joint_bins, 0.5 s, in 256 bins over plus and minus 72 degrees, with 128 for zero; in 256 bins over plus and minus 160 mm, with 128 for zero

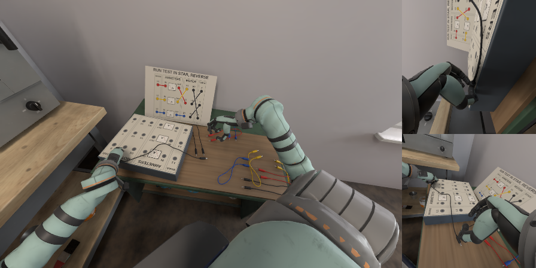R joints 0 47 29 135 109 -103 59, 365 -310 224, -5 46 -88, 99 12 0, 12, tips 14 22 90, 14 57 92, 5 37 63. L joints 44 26 -52 98 6 -66 44, 574 36 87, 61 22 -77, -66 68 -33, 2, tips 14 -28 90, 15 -49 91, 6 -37 61. Torso joints 216. Base. Head -36 41. Camera 142 -51 612, 50 -44 -75, -57 -81 9

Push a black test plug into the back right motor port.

128 128 128 128 128 128 128 38 128 128 128 128 128 128 128 128 128 128 128 128 128 128 128 128 0 128 124 126 128 132 126 128 128 125 128 128 128 128 128 128
